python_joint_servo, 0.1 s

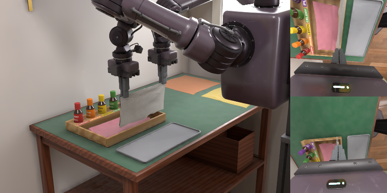R joints 119 13 -113 96 -72 26 -97, 468 -25 167, 0 -1 -100, -100 2 0, 2. L joints 127 36 -126 107 -70 24 65, 473 180 166, 0 -1 -100, -100 2 0, 2. Torso joints 682. Base. Camera -445 1079 598, 64 -70 -33, -74 -67 -3
right.servo_j([2.073, 0.235, -1.971, 1.681, -1.251, 0.451, -1.700])
right.gripper.move(0.002)
left.servo_j([2.219, 0.637, -2.192, 1.873, -1.216, 0.427, 1.132])
left.gripper.move(0.002)
torso.move(0.682)
base.move(0.000, 0.000, 0.000)

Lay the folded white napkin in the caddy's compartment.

right.servo_j([2.055, 0.150, -1.953, 1.610, -1.253, 0.461, -1.678])
right.gripper.move(0.000)
left.servo_j([2.240, 0.702, -2.226, 1.873, -1.237, 0.417, 1.056])
left.gripper.move(0.000)
base.move(0.000, 0.000, 0.001)
